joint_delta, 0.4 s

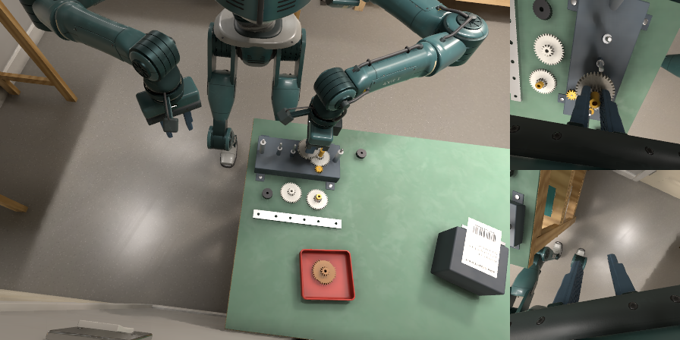R joints 98 41 -86 101 -83 98 -148, 460 -172 162, 1 0 -100, 48 -88 1, 37. L joints 95 38 -93 103 93 -89 -29, 451 141 98, 0 0 -100, -100 8 0, 15. Torso joints 366. Base. Camera 820 -14 735, -42 3 -91, -3 100 5

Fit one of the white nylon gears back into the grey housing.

L471499487500471525501495 B500500500
